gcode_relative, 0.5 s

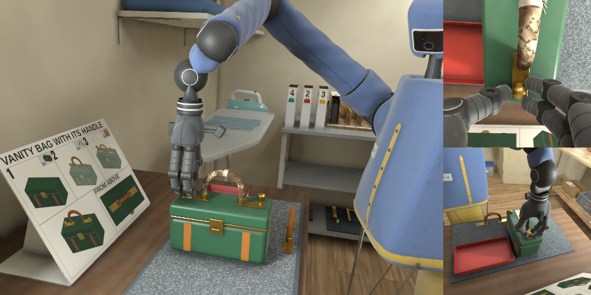R 663 234 163, 0 1 -100, 13 99 1, 14, tips 0 -19 176, 15 20 178, -15 16 177. Camera 497 1051 496, 10 -96 -27, -99 -12 5

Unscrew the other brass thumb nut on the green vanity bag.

G91 G1 X-2.6 Y1.6 Z-0.4 A-0.1 B0.4 C-44.6 S8.6
M100 (thumb) 0.0 2.1 1.1
M100 (index) 0.0 -1.8 0.1
M100 (middle) 0.0 -2.8 1.0
